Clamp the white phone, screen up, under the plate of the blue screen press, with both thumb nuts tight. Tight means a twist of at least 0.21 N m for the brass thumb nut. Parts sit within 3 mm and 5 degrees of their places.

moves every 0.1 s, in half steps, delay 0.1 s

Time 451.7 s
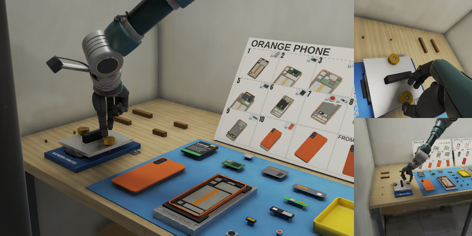C518 R457585481499600498493502600035t515522624i523571625m506572625r490540566l479539559e521480444

R500522496
hold
R499500497
hold
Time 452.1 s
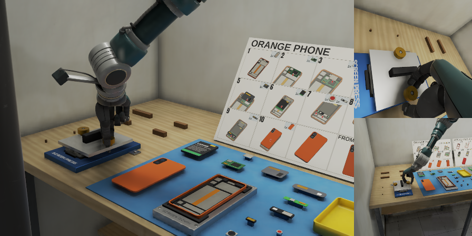C518 R458590480498600497488502599035t515522624i523571625m506572625r490540566l479539559e520482444

Rt500501500m500499500
Rt500506500i500494500m500494500
Rt500509500i500492500m500492500
Rt501509498i500496499m500496498r500501499
Rt502519494i499493497m499491496r500500497l501501498
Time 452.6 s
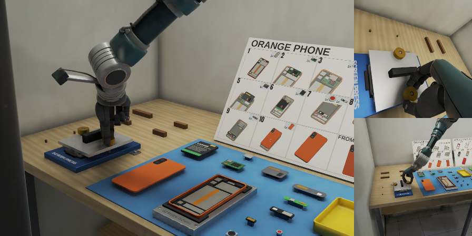C518 R458590480498600498488502599025t515528624i524566626m507569626r490540566l479539559e520482444

Rt504529487i498487495m499486493
Rt503529488m499485494r500500497l501500497
R499496497500512500500t504529488i498484495m500482493r500500497l500500498
R498496499500528500500i498483495m500481493r500500497l500500498
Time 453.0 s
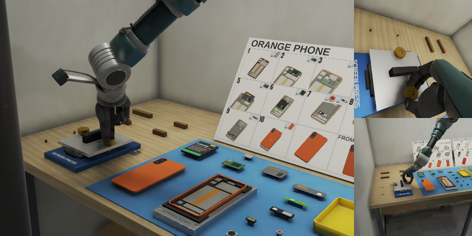C518 R458590480498600498488502599021t515532623i524566624m506569625r490540563l479539557e520482444

R498496499500540500500t504529488r500500497l500500498
R499496497500542500500t505530487r500500497l500501498
R499498497500544500500
R499498497500544500500r500501497l500501498
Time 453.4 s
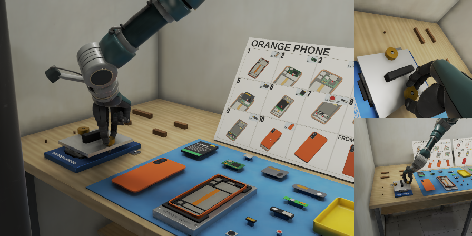C518 R457590480498600498515503599020t513531623i525564625m506568625r491540559l479540554e518486445

R499498497499544497500
R499498497499542497500t508531487l500501498e479520509
R500498496500534500500r499501499
R501498496500524500500
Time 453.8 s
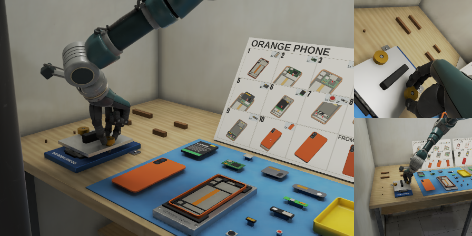C518 R457590481498600498543503590020t512531623i525564624m507569625r491541557l478541552e514491446

R501498496500518500500
R502498494498516499500t510531486m499480492r500502499
R502498494498514499500
R502498494500514500500
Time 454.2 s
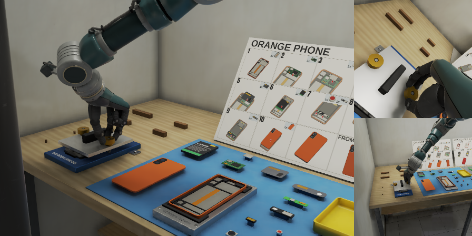C518 R457590481498600498554503584020t513531623i525563624m507569625r490542556l478541551e512493446

R502498494500522500500t509533485i496483494m498478491
R502498494498534499500t503530487m498477491
R502498494498542499500
R503498493498544499500
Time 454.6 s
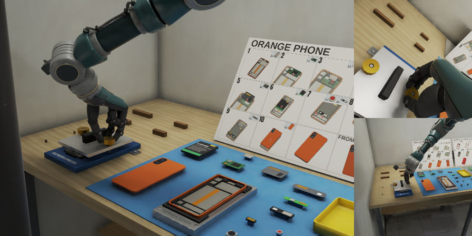C518 R457590481498600498568503573016t518534623i525562624m506568626r490543556l478541551e510496447

R504498491499536497500t503528487i497486495
R504500491499526497500t503527488i497487495m500478490
R504500489498518499500t503526489i497488496m500478491
R500498496500496500500
